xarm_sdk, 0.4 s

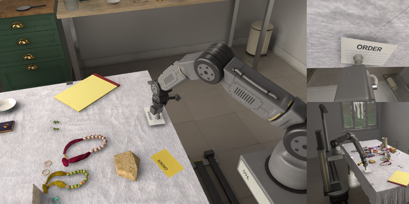R 370 -506 13, 7 -12 -99, 40 -91 14, 0. Base. Camera 601 400 843, -18 -77 -62, -97 25 -2
arm.set_servo_cartesian([370.2, -506.4, 13.1, 172.1, -1.2, 24.0])
arm.set_gripper_position(0)
base.move(0.0, 0.0, 0.0)

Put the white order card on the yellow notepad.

arm.set_servo_cartesian([432.4, -491.2, 68.5, 160.7, -2.5, 30.0])
